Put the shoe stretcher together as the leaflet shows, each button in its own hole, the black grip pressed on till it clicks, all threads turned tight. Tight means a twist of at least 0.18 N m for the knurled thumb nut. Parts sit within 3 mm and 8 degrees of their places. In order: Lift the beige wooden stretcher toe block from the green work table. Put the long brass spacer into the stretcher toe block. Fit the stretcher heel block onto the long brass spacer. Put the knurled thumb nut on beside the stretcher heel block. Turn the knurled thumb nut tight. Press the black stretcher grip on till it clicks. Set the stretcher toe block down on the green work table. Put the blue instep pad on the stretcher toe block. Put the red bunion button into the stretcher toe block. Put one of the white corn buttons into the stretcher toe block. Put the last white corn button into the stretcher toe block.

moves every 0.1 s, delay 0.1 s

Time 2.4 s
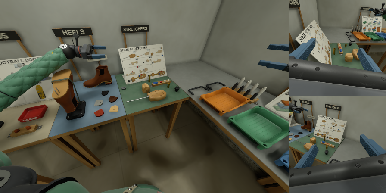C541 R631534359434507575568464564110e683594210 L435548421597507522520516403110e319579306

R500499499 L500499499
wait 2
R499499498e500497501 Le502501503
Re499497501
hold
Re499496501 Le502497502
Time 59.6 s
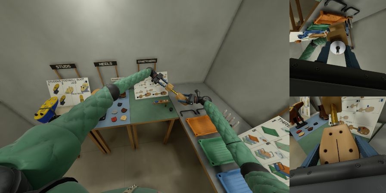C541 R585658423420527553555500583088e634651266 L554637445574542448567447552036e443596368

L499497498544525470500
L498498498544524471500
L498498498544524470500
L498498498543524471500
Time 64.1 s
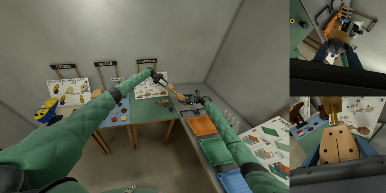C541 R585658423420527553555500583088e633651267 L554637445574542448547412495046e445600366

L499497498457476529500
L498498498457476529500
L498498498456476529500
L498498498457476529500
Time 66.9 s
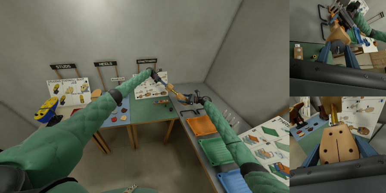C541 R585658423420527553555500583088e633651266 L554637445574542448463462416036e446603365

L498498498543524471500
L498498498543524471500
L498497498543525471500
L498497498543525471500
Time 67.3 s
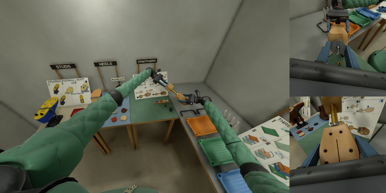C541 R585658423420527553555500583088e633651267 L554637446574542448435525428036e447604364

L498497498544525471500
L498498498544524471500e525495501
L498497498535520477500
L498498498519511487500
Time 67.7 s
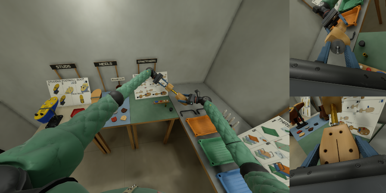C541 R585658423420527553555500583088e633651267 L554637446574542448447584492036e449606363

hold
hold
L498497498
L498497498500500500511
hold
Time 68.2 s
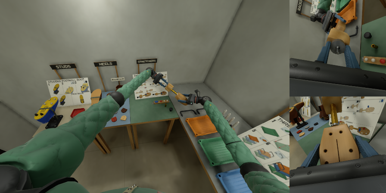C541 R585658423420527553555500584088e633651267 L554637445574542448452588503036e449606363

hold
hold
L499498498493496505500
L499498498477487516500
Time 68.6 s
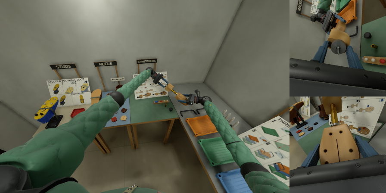C541 R585658423420528553555500583088e633651267 L554637446574542447452588502047e449606363

L498498498464480524500
L498498498458476528500
L498497498457476528500
L498497498458476528500
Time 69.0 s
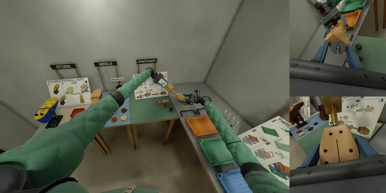C541 R585658423420528553555500583088e633651267 L554637446574542448434561456047e448605364

L498498498458476528500
L499498498458476528500
L499497498457476528500
L498497498458476528500
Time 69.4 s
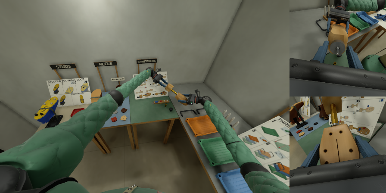C541 R585658423420528553555500583088e633651267 L554637445574542448449485415047e447604365

L498498498457476528500
L498498498457476528500
L499498498456476529500
L498498498455475530500
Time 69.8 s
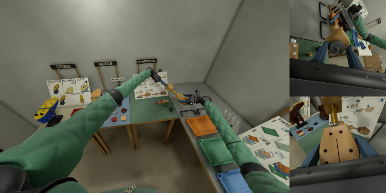C541 R585658423420528553555500583088e633651267 L554637445574542448497424435047e446602365

L499498497455475530500
L498498498456475530500
L499497498456475530500
L498497498455475530500
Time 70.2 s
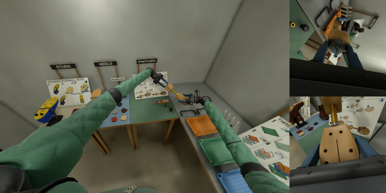C541 R585658423420527553555500583088e633651267 L554637445574542447542410488047e445601366

L498497498455475529500
L498498498455475530500
L498498498456475530500
L499498498455475530500
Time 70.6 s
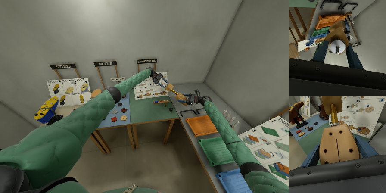C541 R585658423420528553555500583088e634651267 L554637445574542447567459562047e444599367

L498498499455475530500
L499498498454475530500e525492501
L498497498455475530500
L498499497455475530500
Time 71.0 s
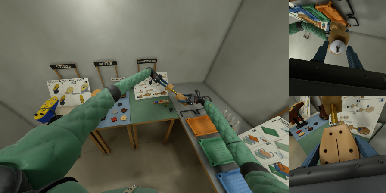C541 R585658423420527553555500583088e633651267 L554637446574542448541534585047e444597367

L498497498458476529500
L499498498471484520500
L499497498487493508500
hold
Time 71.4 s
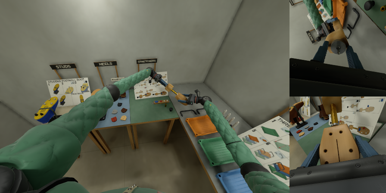C541 R585658423420528553555500583088e634651267 L554637445574542447500578563047e443595368

hold
hold
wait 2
L498498497
hold
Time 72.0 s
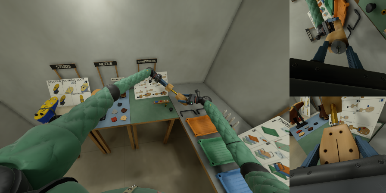C541 R585658423420527553555500583088e633651266 L554637445574542447500578562047e443596368

hold
L498497498
hold
L498498498501500500460
L499498498501500500460
L499498498500500500460
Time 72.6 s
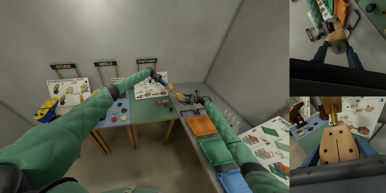C541 R585658423420527553555500584088e633651267 L554637445574542448500578563037e442596368

L499498498500500500490
L498497498508504495490
L498497498525514483490
L498498498539522474500
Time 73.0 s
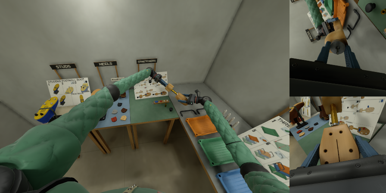C541 R585658423419527553555500584088e633651266 L554637445574542448506573568036e442596368

L499498498544525470500
L499498497545525469500
L498497497545526469500
L498498497545525470500
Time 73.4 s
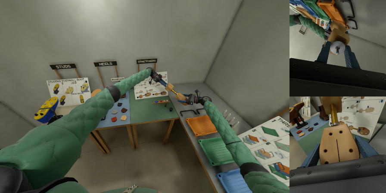C541 R585658423419527553555500584088e633651266 L554637445574542448553510584036e443598367

L498497498545525470500
L498498498545526470500
L498497498545526470500
L498498497545525470500
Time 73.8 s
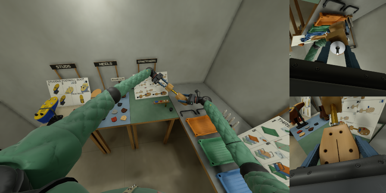C541 R585658423419526553555500584088e633651267 L554637445574542448566439544036e444600366

L498498498545525470500
L498498498545526469500
L498497498545526469500
L499497497545526470500
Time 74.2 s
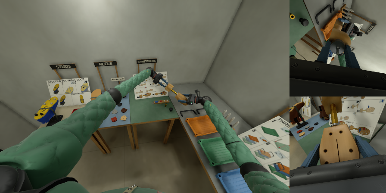C541 R585658423419527553555500584088e633651267 L554637445574542448540410484036e445602366

L499497498544525470500
L498497498544525470500
L498497498542524471500
L498497497542524471500
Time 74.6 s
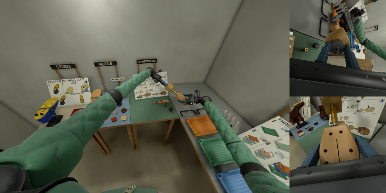C541 R585658423420527553555500584088e633651267 L554637445574543448487433427036e446603365

L498498498542525471500
L498498498543525471500
L498497498543525471500
L498497497542525472500
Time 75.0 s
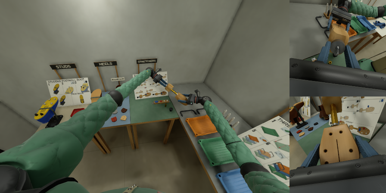C541 R585658423420527553555500584088e633651267 L554637445574542448441506420036e447605364

L498497498543525471500
L498498498543525471500
L498498498542524472500
L498498498542524473500
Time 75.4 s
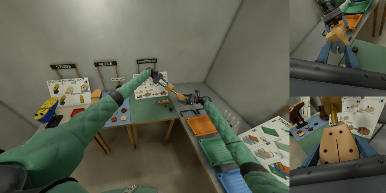C541 R585658423420527553555500583088e633651267 L554637445574542448437570466036e448606363

L498497498530517480500
L498497498515508490500
hold
hold
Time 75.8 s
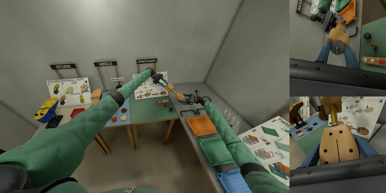C541 R585658423420527554556499583088e633651266 L554637445574542448453588503036e448607363

L498498498500501500514
hold
hold
hold
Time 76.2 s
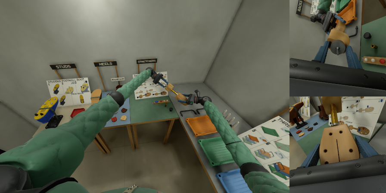C541 R585658423420527553555500583088e633651267 L554637445574542447452588503050e449606363

L498497498
L491494502
L483490508500499500500
L474492505498496503500
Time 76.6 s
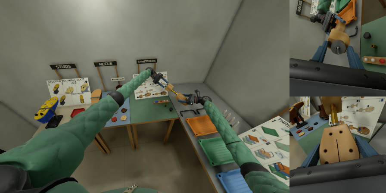C541 R585658423420528553555500583088e633651267 L552636446574542447452588504050e448605364

L470500495494491507503
L473513480489484511500
L480523468484478514505e454541478
L489531461479473517500
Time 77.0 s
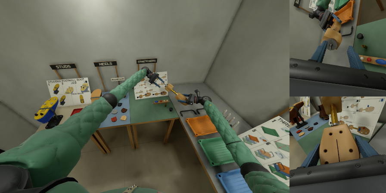C541 R585658423420527553555500583088e633651266 L543637445576545453445583491053e433612362

L496535462477469517500
L506537467475467516500
L512540473474464514504
L521542478473463512500
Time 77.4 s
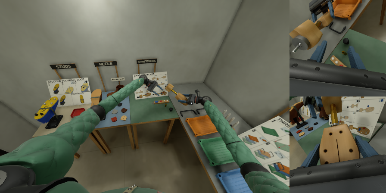C541 R586658423420527553555500583088e634651267 L542653429580554473443553438059e411629349

L525542482474462510500
L529539485476464507500
L530540485478466505500e518521488
L529537488482472503500
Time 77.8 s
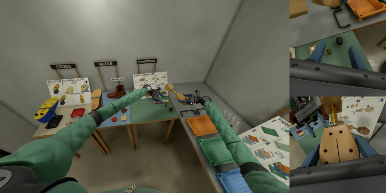C541 R586658423420528553555500583088e634651267 L553671422580560495480518404059e411637343

L528537491485477501500
L524531496491485500500
L519528498496493500500
L512516500
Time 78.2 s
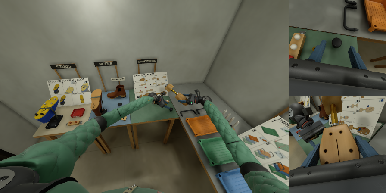C541 R586658424420527553555500583088e634651267 L562684420578562505506501400059e417642340

hold
hold
hold
L506506500
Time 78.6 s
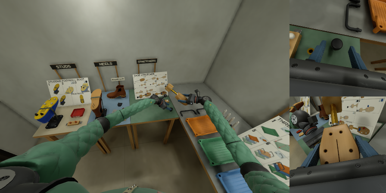C541 R585658424420528553555500583088e634651267 L566689420578562506508500400059e421643340

L513514501
L517519501
L513517501
L510513500
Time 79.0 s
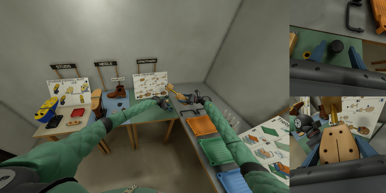C541 R586658424420527553555500583088e633651267 L571695420578562506508500400059e429645339

L506508500
L503503499
L500500499500499501460
L499498499500499501460
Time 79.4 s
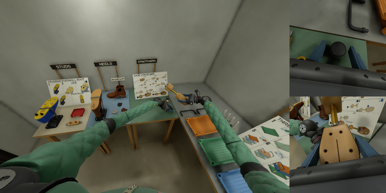C541 R585658424420528553555500583088e633651267 L573699421578562506508500400059e431645339

L499498499500500500460
L499499499501500500460
L499498499501500500490
L499498499500500500490
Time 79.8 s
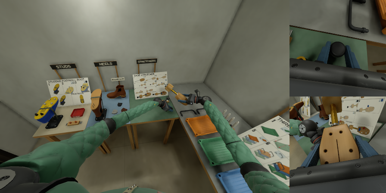C541 R585658424420528553555500583088e633651267 L574699421578562507509500400036e432645339

L499496499500500500490
L498485499500500499500
L496471499500500498500
L488458502498500494500
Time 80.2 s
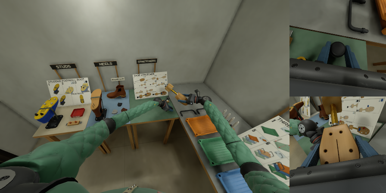C541 R585658424420527553555500583088e633651267 L573695420578562507509500400036e429644340

L479452504495501489500
L469449506493501483500
L465449507492501480500e485512486
L463451508490502477500
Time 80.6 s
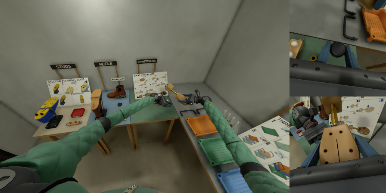C541 R585658424420527553555500583088e633651267 L566679422586552503508493401036e421644339

L464448510489503475500
L465449514488503474500
L467449519488504474500
L470449525488505474500
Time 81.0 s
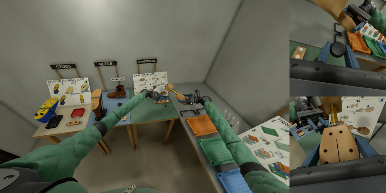C541 R586658424420528553555500583088e634651267 L550657428598517493498474404036e418650333

L475451531488506475500
L480454537488506477500
L484455543489507478500
L488457545491506481500
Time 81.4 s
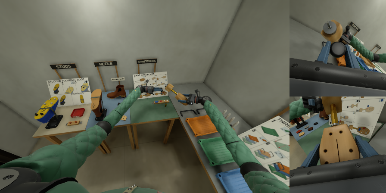C541 R586658424420528553555500583088e634651267 L541638443597483485479461410036e431644340

L493462541493505484500
L506478522495503490500
L517496501498502495500
L515503492
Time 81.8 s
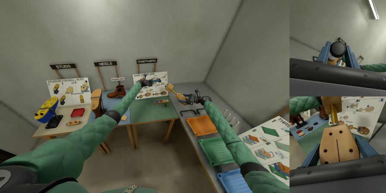C541 R586658423420528553555500583088e633651267 L540627456592465481466458416036e442634348

L506500495
hold
hold
hold
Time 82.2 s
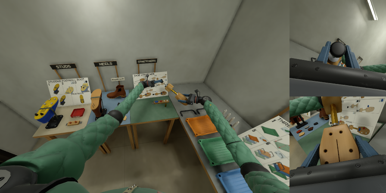C541 R585658423420527553555500583088e634651267 L544628455591463481465458416036e445634348

hold
L502500495
L505501493
L506502493
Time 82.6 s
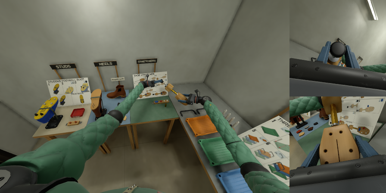C541 R586658423420528553555500583088e634651267 L544628454591463481465458416036e445634347

L505501494
L505502494
L505502495
L503500496
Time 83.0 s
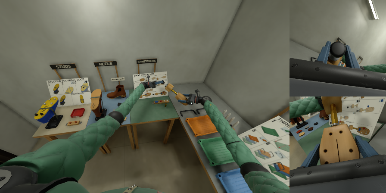C541 R586658423420527553555500583088e633651267 L548630452591463481465458416036e447636346

hold
hold
hold
L501499497
L504500495
